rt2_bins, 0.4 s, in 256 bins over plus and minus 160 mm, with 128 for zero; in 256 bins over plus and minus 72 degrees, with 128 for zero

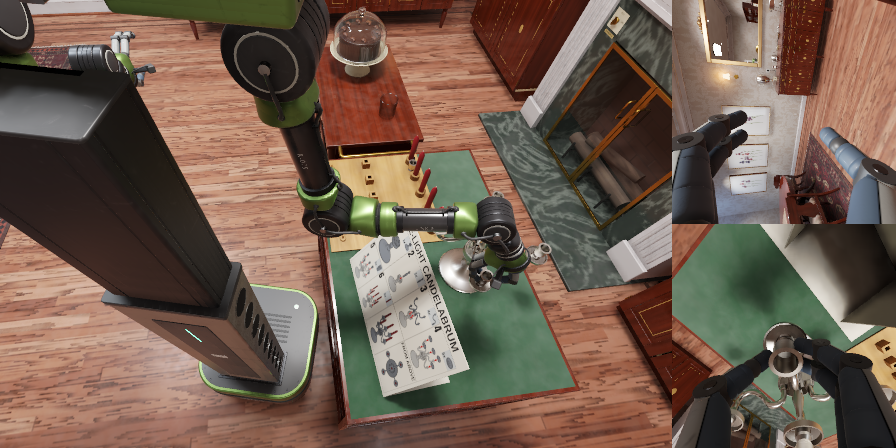R 48 -699 1019, 3 -1 -100, 33 94 0, 20, tips 0 -19 144, 12 19 146, -12 18 146. L 501 326 1232, 95 24 -18, -17 -4 -98, 80, tips 0 49 146, 12 -48 147, -12 -48 147. Base. Camera -347 -345 1817, 53 5 -85, 12 -99 2

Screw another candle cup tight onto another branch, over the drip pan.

0 127 129 128 131 128 49 245 128 120 132 128 134 130 128 134 130 128 128 128 128 128 128 93 128 128 128 128 128 128 128 128 128 128 128 128
